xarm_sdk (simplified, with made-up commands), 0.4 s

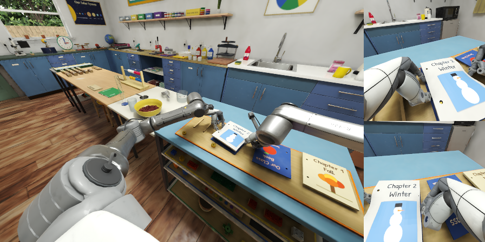R 659 67 31, 8 49 -87, 83 -52 -21, 0, tips 22 48 87, 19 51 134, 6 47 81, -11 36 72. L 688 220 32, -7 -50 -86, -99 14 0, 18, tips 15 -26 134, 16 -75 135, 7 -47 80, -10 -35 73. Base. Camera 124 56 487, 63 50 -60, 62 -78 0
right.set_servo_cartesian([659.3, 67.0, 31.0, -166.4, -26.5, 51.9])
right.set_gripper_position(0)
right.move_thumb(22.5, 47.6, 86.6)
right.move_index(18.7, 50.7, 134.2)
right.move_middle(6.4, 47.3, 80.6)
right.move_ring(-10.9, 35.8, 72.2)
left.set_servo_cartesian([688.3, 220.2, 32.2, 180.0, -30.1, -98.1])
left.set_gripper_position(151)
left.move_thumb(14.6, -26.3, 133.8)
left.move_index(16.4, -74.9, 135.3)
left.move_middle(6.6, -46.9, 80.4)
left.move_ring(-10.2, -35.1, 72.7)
base.move(0.0, 0.0, 0.0)

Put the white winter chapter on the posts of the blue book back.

right.set_servo_cartesian([659.4, 67.0, 29.4, -166.4, -26.6, 51.9])
right.move_thumb(22.8, 47.6, 86.5)
right.move_index(18.8, 51.4, 134.4)
right.move_middle(6.4, 47.3, 80.7)
right.move_ring(-10.9, 35.7, 72.2)
left.set_servo_cartesian([687.9, 220.0, 30.1, 180.0, -30.1, -98.0])
left.set_gripper_position(150)
left.move_thumb(13.6, -26.3, 133.5)
left.move_index(15.9, -75.0, 135.3)
left.move_middle(6.5, -46.7, 80.2)
left.move_ring(-10.3, -35.0, 72.7)
